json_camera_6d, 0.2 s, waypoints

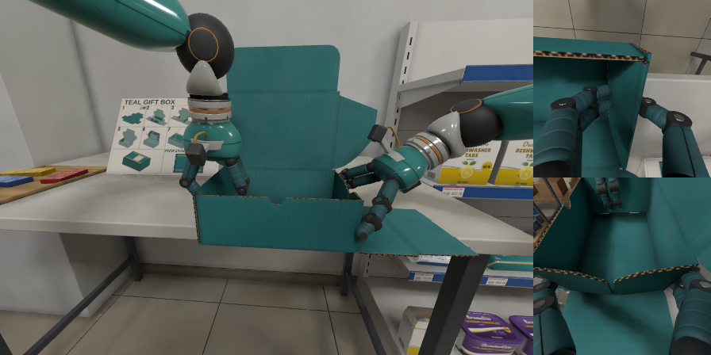R 130 48 358, -80 56 22, 4 -31 95, 126, tips 0 -94 134, 12 75 144, -12 73 146. L -89 46 354, -5 90 43, -100 -8 5, 24, tips 0 20 144, 12 -22 145, -12 -20 146. Base. Head 5 18. Camera 191, 0 -95 -30
{"right": {"position": [0.130, 0.048, 0.358], "rotation": [-0.602, -0.767, -0.222, 0.045, -0.310, 0.950], "gripper": 0.126, "thumb": [0.000, -0.094, 0.134], "index": [0.012, 0.075, 0.144], "middle": [-0.012, 0.073, 0.146]}, "left": {"position": [-0.089, 0.046, 0.354], "rotation": [-0.081, 0.428, -0.900, -0.996, -0.078, 0.053], "gripper": 0.024, "thumb": [0.000, 0.020, 0.144], "index": [0.012, -0.022, 0.145], "middle": [-0.012, -0.020, 0.146]}, "base": [0.000, 0.000, 0.000], "head": [0.091, 0.308]}

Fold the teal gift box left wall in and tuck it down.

{"right": {"position": [0.131, 0.054, 0.358], "rotation": [-0.609, -0.765, -0.210, 0.039, -0.293, 0.955], "gripper": 0.126, "thumb": [0.000, -0.072, 0.145], "index": [0.012, 0.057, 0.150], "middle": [-0.012, 0.057, 0.150]}, "left": {"position": [-0.093, 0.052, 0.356], "rotation": [-0.079, 0.445, -0.892, -0.995, 0.018, 0.098], "gripper": 0.009, "thumb": [0.000, 0.018, 0.143], "index": [0.012, -0.019, 0.145], "middle": [-0.012, -0.016, 0.146]}, "base": [0.001, 0.000, 0.000], "head": [0.091, 0.309]}
